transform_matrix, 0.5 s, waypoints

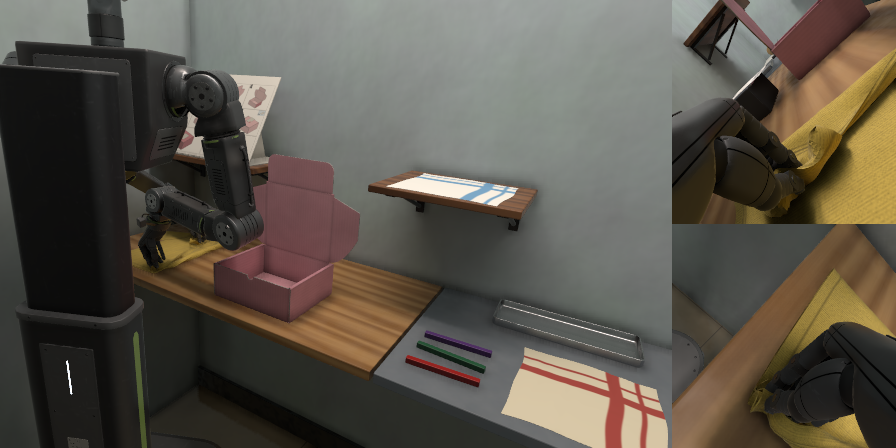R 250 39 21, -13 -30 -95, 38 86 -33, 0, tips 13 35 105, 18 44 106, 3 41 106, -11 38 102, -23 40 92. L 476 -2 25, -15 -36 -92, 35 85 -39, 0, tips 12 -31 104, 18 -40 105, 3 -40 105, -11 -38 102, -23 -40 92. Base. Camera -842 -570 528, 95 8 -29, 10 -99 7
right matrix: -0.914 0.382 -0.133 0.250 0.405 0.864 -0.298 0.039 0.001 -0.326 -0.945 0.021; gripper: 0.000; thumb: 0.013 0.035 0.105; index: 0.018 0.044 0.106; middle: 0.003 0.041 0.106; ring: -0.011 0.038 0.102; little: -0.023 0.040 0.092
left matrix: -0.927 0.346 -0.147 0.476 0.376 0.854 -0.360 -0.002 0.001 -0.389 -0.921 0.025; gripper: 0.000; thumb: 0.012 -0.031 0.104; index: 0.018 -0.040 0.105; middle: 0.003 -0.040 0.105; ring: -0.011 -0.038 0.102; little: -0.023 -0.040 0.092
base: 0.000 0.000 0.000

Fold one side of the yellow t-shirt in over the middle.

right matrix: -0.914 0.381 -0.138 0.250 0.405 0.859 -0.314 0.039 -0.001 -0.343 -0.939 0.020; thumb: 0.020 0.079 0.074; index: 0.015 0.017 0.091; middle: 0.005 0.027 0.097
left matrix: -0.928 0.346 -0.138 0.477 0.373 0.861 -0.347 0.000 -0.001 -0.373 -0.928 0.022; thumb: 0.019 -0.072 0.076; index: 0.014 -0.016 0.090; middle: 0.005 -0.029 0.098; little: -0.023 -0.041 0.092
